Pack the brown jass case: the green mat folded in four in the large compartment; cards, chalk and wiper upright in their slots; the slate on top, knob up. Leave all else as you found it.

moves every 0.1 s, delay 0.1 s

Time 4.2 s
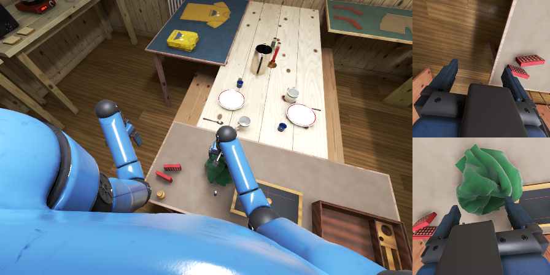C559 R517699337499600503597502475094e543647260 L409683354500600501595500469086e440649283

R527491479514482503500 L542509503499504499467
R528489477516481503462 L542510503500504499500
R529488476516480503500 L542510504500504499500
R529488475516479503500 L542510504500504499500
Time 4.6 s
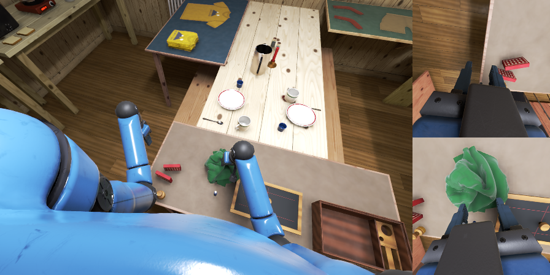C559 R528695329492597522600508502054e551652239 L426688355500600500593500464038e445650281

R529488475516479503500 L542510505500504499500
R528488475516480503500 L542510504500505499500
R528488475516480503500 L542510504500505499500
R528488475516480503500 L542510504500504500500
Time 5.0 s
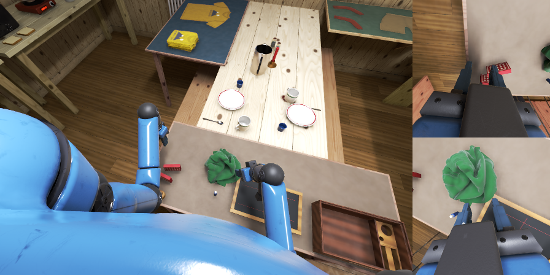C559 R540690318477589540594509534045e553652216 L445692357501600499591499458038e449650280

R525488478514481503500 L541510505500504500500
R520490481512484502500 L541510505500504499500
R515493487509488501500 L542510505500504499500
R510496491506492501500 L542510505500504499500
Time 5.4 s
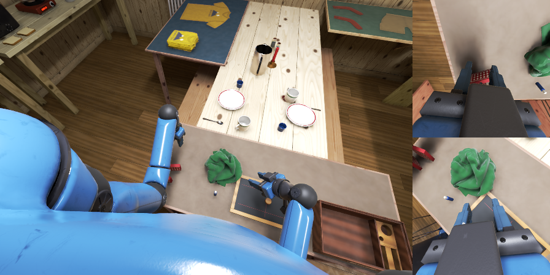C559 R551685308460577550580503560045e544649206 L463697359501600499588499452038e453650282

L542510504500504499500
R501500498 L542510504500504499500
L542509504500504499500
L541509504500505499500
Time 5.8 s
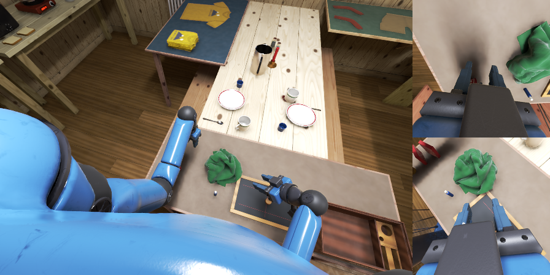C559 R554683305456574551576500565045e541649206 L482701361502600499585498447038e458649285

L541509505500505499500
L539509504500504499500
L531507503500503499500
L521504502
